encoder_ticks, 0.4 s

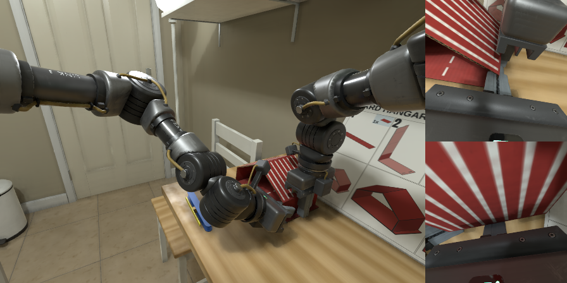R joints 94 1 -118 60 -66 17 86, 619 -85 15, 1 1 -100, 91 -41 0, 0. L joints 79 8 -121 101 0 -68 -69, 585 -56 27, 82 -36 -44, -41 -91 -2, 2. Torso joints 679. Camera 139 -163 374, 74 56 -37, 61 -79 1
3114,2057,701,2733,1296,2240,3030,0,2949,2134,668,3197,2049,1278,1261,2,679

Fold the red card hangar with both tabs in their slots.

3102,2049,692,2713,1298,2245,3023,0,2950,2134,664,3192,2054,1284,1261,26,679
